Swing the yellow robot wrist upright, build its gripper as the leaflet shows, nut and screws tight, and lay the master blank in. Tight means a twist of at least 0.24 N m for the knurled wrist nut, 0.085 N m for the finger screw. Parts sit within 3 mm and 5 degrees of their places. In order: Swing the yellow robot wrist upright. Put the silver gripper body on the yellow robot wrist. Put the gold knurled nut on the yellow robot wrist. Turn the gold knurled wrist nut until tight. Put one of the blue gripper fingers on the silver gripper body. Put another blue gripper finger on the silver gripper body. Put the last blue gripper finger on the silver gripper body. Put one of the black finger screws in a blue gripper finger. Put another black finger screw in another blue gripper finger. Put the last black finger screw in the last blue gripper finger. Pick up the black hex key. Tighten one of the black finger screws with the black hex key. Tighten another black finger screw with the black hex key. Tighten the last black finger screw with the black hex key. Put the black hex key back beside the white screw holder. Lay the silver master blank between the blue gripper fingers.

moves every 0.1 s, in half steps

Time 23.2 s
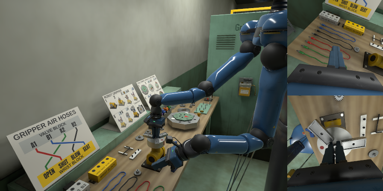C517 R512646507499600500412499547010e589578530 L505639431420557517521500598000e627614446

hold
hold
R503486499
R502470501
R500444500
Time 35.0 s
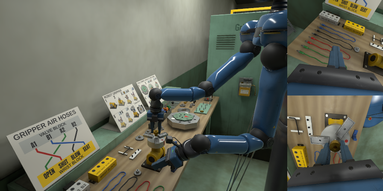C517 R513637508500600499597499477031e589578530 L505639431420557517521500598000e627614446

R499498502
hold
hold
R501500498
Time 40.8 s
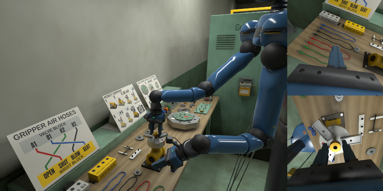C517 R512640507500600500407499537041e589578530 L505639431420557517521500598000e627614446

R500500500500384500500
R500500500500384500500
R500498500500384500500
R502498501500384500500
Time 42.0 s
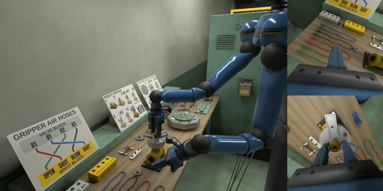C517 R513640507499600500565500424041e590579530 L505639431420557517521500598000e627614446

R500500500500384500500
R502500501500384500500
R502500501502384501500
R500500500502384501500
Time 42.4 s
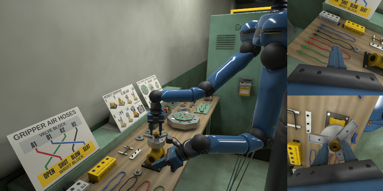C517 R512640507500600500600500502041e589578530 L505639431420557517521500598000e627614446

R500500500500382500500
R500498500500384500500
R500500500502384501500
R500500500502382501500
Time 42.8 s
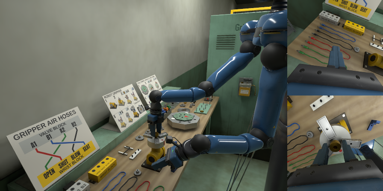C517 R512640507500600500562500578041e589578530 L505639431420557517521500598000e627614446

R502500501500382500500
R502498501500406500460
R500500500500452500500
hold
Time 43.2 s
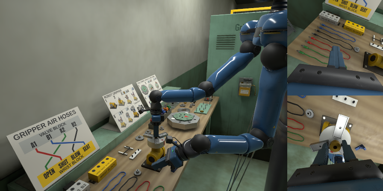C517 R513640507500600500501500600041e589578530 L505639431420557517521500598000e627614446

hold
R501498498
hold
hold
hold
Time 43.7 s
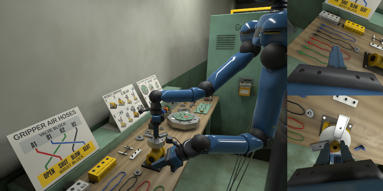C517 R512640507500600500501500600031e589578530 L505639431420557517521500598000e627614446

R501498498500550500500
R501498498500598500500
R501498498500614500500
R501498498500618500500
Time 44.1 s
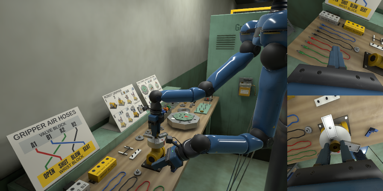C517 R512640507500600500565500576031e589578530 L505639431420557517521500598000e627614446

R501498498500618500500
R501498498498616499500
R501498498498616499500
R501498498500616500500
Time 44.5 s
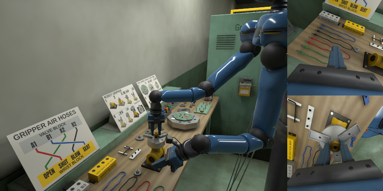C517 R512640507500600500600500498031e589578530 L505639431420557517521500598000e627614446

R501498498500616500500
R501498498498618499500
R501498498497618501500
R501498498499618502500
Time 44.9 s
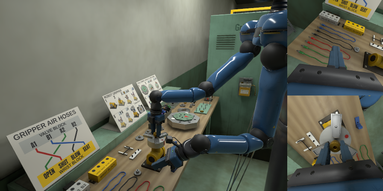C517 R513640507499600500562500421031e590579530 L505639431420557517521500598000e627614446

R501498498498616499500
R501498498498616499500
R501498498500616500500
R501498498499616502500
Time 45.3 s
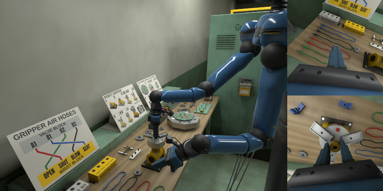C517 R513640507499600500479500402031e589578530 L505639431420557517521500598000e627614446

R501498498497618501500
R501498498498618499500
R501498498498616499500
R501498498499616502500
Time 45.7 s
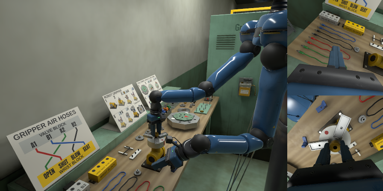C517 R513640507500600500411500455031e589578530 L505639431420557517521500598000e627614446

R501498498499616502500
R501498498497616501500
R501498498497618501500
R501498498500618500500
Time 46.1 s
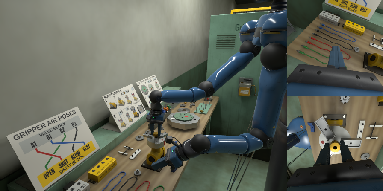C517 R512640507499600500409499541031e590579530 L505639431420557517521500598000e627614446

R501498498500616500500
R501498498500608500500
R501498498500568500500
R501498498500524500500
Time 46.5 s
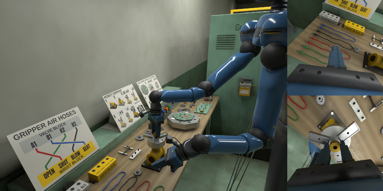C517 R512640507500600501450499587031e589578530 L505639431420557517521500598000e627614446

hold
hold
R501498498499500502514
R501498498499500502510
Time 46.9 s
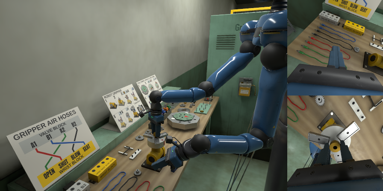C517 R512640507499600500451499587031e589578530 L505639431420557517521500598000e627614446

hold
hold
hold
hold
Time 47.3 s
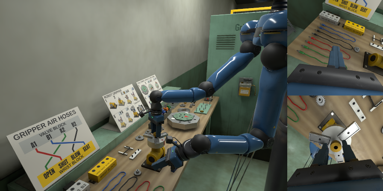C517 R513640507499600500451499587041e590579530 L505639431420557517521500598000e627614445

R501500503501472498500
R501500503501426498500
R500500500500394500500
R500500500500384500500
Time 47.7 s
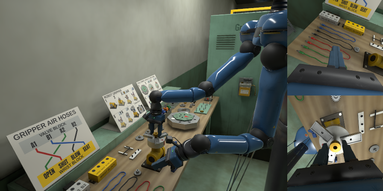C517 R512640507499600500411499545041e589578530 L505639431420557517521500598000e627614446

R500500500500384500500
R500500500500384500500
R502500501502384501500
R502500501502384501500
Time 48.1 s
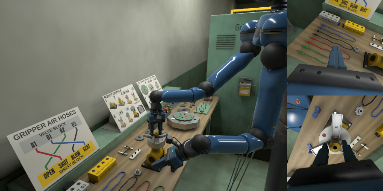C517 R513640507499600500408499460041e590579530 L505639431420557517521500598000e627614446

R500498500500384500500
R500498500500382500500
R500498500502382501500
R500500500503384499500
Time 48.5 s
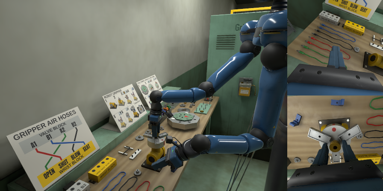C517 R513640507499600500473500404041e590579530 L505639431420557517521500598000e627614446

R500500500501384498500
R501498498500382500500
R502500501500384500500
R502500501502384501500
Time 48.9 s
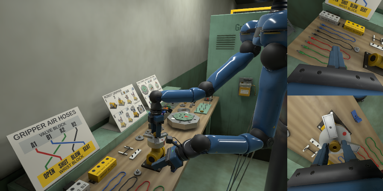C517 R513640507500600500558500418041e590579530 L505639431420557517521500598000e627614446

R500498500502384501500
R501500498500382500500
R500498500500382500500
R500500500502384501500
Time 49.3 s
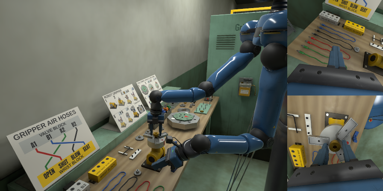C517 R513640507499600499600501493041e590579530 L505639431420557517521500598000e627614446

R500500500502384501500
R500500500502384501500
R500498500500384500500
R502500501501382498500
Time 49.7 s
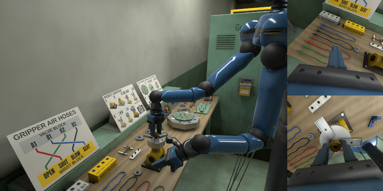C517 R512640507500600500569501573041e589578530 L505639431420557517521500598000e627614446

R502500501502382501500
R500500500502384501500
R500500500500410500460
R500498500500456500500
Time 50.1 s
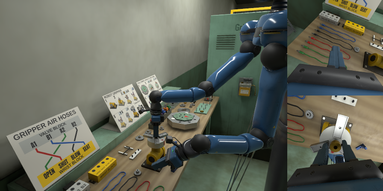C517 R512640507500600500502500600041e589578530 L505639431420557517521500598000e627614446

hold
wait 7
R501500498
hold
hold
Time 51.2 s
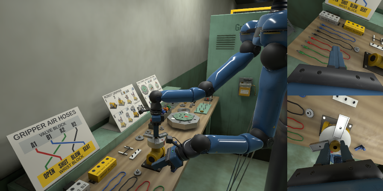C517 R513640507500600500501500600031e589578530 L505639431420557517521500598000e627614446

R501500498500550500500
R501500498498598499500
R501500498498614499500
R501500498500616500500
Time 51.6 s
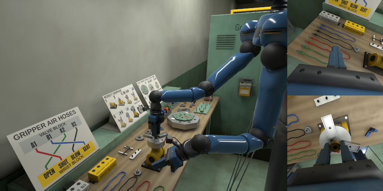C517 R513640507500600500564500576031e589578530 L505639431420557517521500598000e627614446

R501500498499618502500
R501500498499618502500
R501500498498616499500
R501500498498616499500
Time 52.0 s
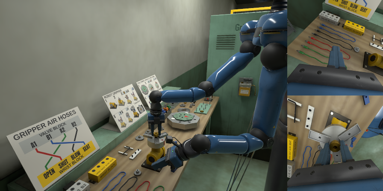C517 R513640507500600500600500498031e589578530 L505639431420557517521500598000e627614446

R501500498498618499500
R501500498500618500500
R501500498500616500500
R501500498497616501500
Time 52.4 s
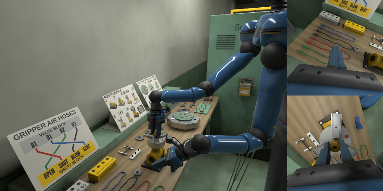C517 R512640507500600500562501421031e589578530 L505639431420557517521500598000e627614446

R501500498497616501500
R501500498498616499500
R501500498498618499500
R501500498498618499500
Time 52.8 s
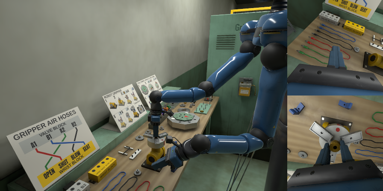C517 R512641507499600500478500402031e589578530 L505639431420557517521500598000e627614446

R501500498497616501500
R501500498499616502500
R501500498500616500500
R501500498498618499500
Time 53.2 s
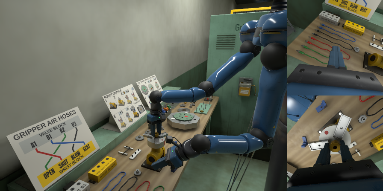C517 R513641507500600501411500455031e589578530 L505639431420557517521500598000e627614446

R501500498497618501500
R501500498499616502500
R501500498500616500500
R501500498500618500500
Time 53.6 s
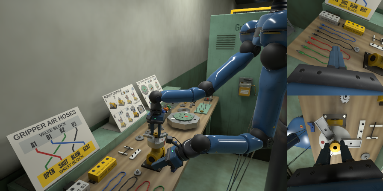C517 R512641507500600500409500541031e589578530 L505639431420557517521500598000e627614446

R501500498499618502500
R501500498499608502500
R501500498500566500500
R501500498500524500500
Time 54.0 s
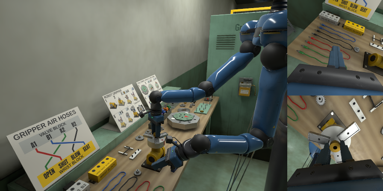C517 R512641507499600500450499587031e589578530 L505639431420557517521500598000e627614446

hold
hold
R501500498500498500514
R501500498500498500510
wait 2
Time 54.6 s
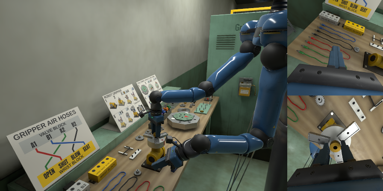C517 R512641507499600500451499587040e589578530 L505639431420557517521500598000e627614446

hold
R500500500500500500500
R500500500500492500500
R500498500500450500500
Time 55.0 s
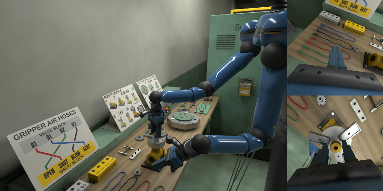C517 R512641507499600500445499583041e589578530 L505639431420557517521500598000e627614445

R502498501500406500500
R502500501500388500500
R500500500500384500500
R500498500500384500500
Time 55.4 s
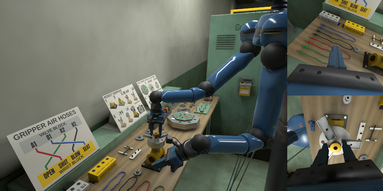C517 R513641507499600500401499514041e590578530 L505639431420557517521500598000e627614446

R500498500502384501500
R500500500502382501500
R500500500500384500500
R500498500501384498500
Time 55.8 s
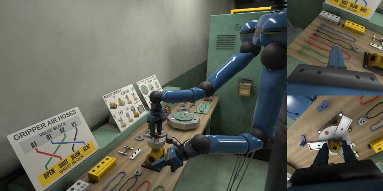C517 R513641507499600500426499432041e590579530 L505639431420557517521500598000e627614446

R500498500503384499500
R500500500502384501500
R502500501500384500500
R502500501500382500500
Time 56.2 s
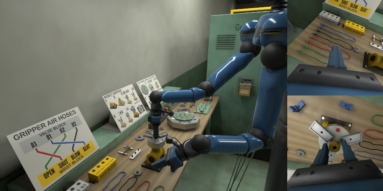C517 R513641507499600500506500400041e590579530 L505639431420557517521500598000e627614446

R500500500500382500500
R500500500502384501500
R500498500502384501500
R502500501501382498500
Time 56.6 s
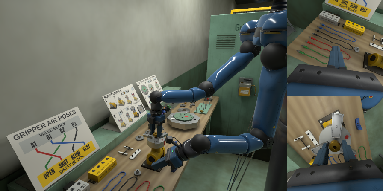C517 R513641507499600500581500442041e590579530 L505639431420557517521500598000e627614446

R500498500501384498500
R500498500502384501500
R500500500502384501500
R502500501500384500500
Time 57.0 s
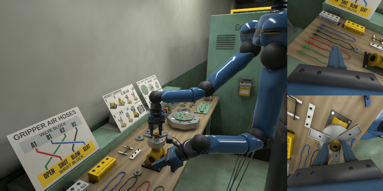C517 R512641507500600500597500526041e589578530 L505639431420557517521500598000e627614446

R500500500500384500500
R500500500500382500500
R500498500500382500500
R500498500502384501500
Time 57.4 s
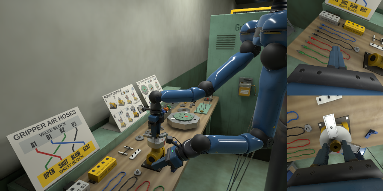C517 R512641507500600500541500591041e589578530 L505639431420557517521500598000e627614446

R500500500502392501460
R503500499500432500500
hold
hold
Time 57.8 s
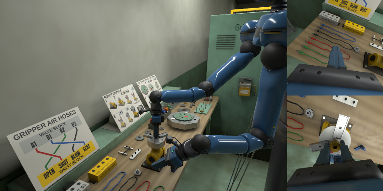C517 R513641507500600500501500600031e589578530 L505639431420557517521500598000e627614446

R499500497
R499500497500500500500
hold
hold
R499500497500550500500
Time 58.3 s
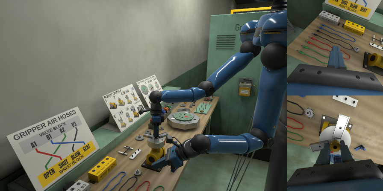C517 R513641507500600500501500600031e589578530 L505639431420557517521500598000e627614446

R499500497497598501500
R499500497497616501500
R499500497500618500500
R499500497500618500500
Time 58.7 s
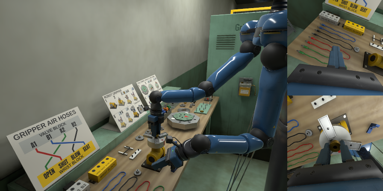C517 R513641507500600500573500569031e589578530 L505639431420557517521500598000e627614446

R501500498497618501500
R501500498497618501500
R501500498498618499500
R501500498500616500500
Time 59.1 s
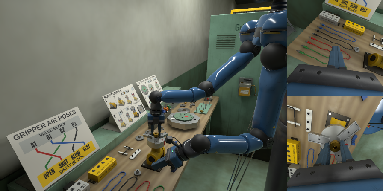C517 R512641507500600500599500487031e589578530 L505639431420557517521500598000e627614446

R501500498500616500500
R501500498498618499500
R501500498497618501500
R501500498497616501500
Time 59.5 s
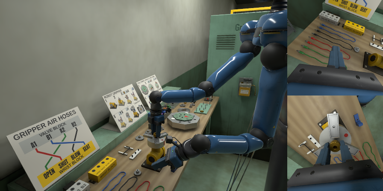C517 R512641507499600500552501415031e590579530 L505639431420557517521500598000e627614446

R501500498498616499500
R501500498498618499500
R501500498498616499500
R502500496497616501500
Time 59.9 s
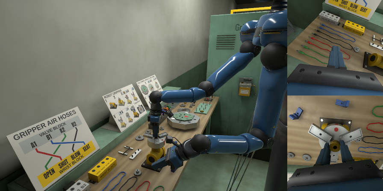C517 R512641507499600500467500405031e589578530 L505639431420557517521500598000e627614446

R502500496497616501500
R502500496497616501500
R502500496497618501500
R502500496497618501500
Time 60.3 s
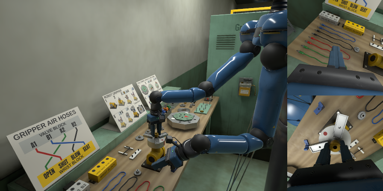C517 R512641508499600501406500466031e589578530 L505639431420557517521500598000e627614446

R502500496497616501500
R500500496497616501500
R500500496497618501500
R499500497497616501500
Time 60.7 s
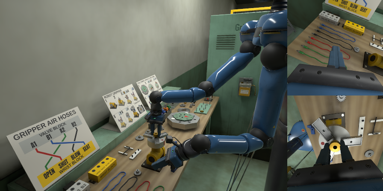C517 R513641508499600500414499551031e589578530 L505639431420557517521500598000e627614446

R499500497498608499500
R499500497500568500500
R499500497500524500500
hold
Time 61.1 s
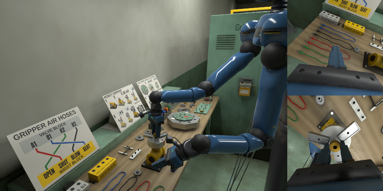C517 R513641507500600500451500587031e589578530 L505638431420557517521500598000e627614446

hold
R500500500500500500500
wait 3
R500500500500500500515
R500500500500500500510
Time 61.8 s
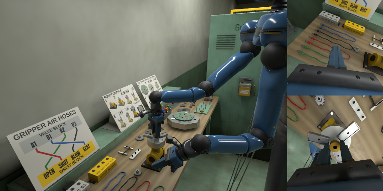C517 R513641507500600500451500587031e589578530 L505639431420557517521500598000e627614446

hold
hold
hold
hold
